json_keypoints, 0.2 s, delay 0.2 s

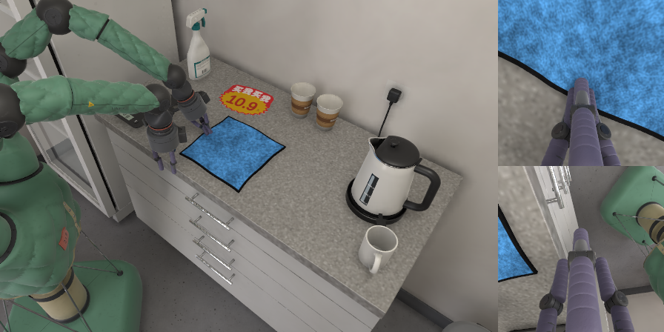R 523 53 87, 0 0 -100, -42 -91 0, 34. L 639 278 16, 37 -2 -93, 15 -99 8, 2. Camera 670 -726 906, 8 68 -73, 99 -10 2
{"right": {"points": [522.9, 52.5, 207.4, 534.4, 77.4, 87.5, 511.8, 28.3, 87.3]}, "left": {"points": [594.1, 279.5, 127.1, 640.4, 266.6, 16.7, 637.1, 288.5, 14.9]}}

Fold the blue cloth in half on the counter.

{"right": {"points": [548.0, 138.8, 193.4, 560.5, 162.5, 73.4, 535.1, 114.9, 73.4]}, "left": {"points": [669.8, 322.4, 152.5, 685.5, 295.9, 33.7, 681.8, 347.5, 33.0]}}
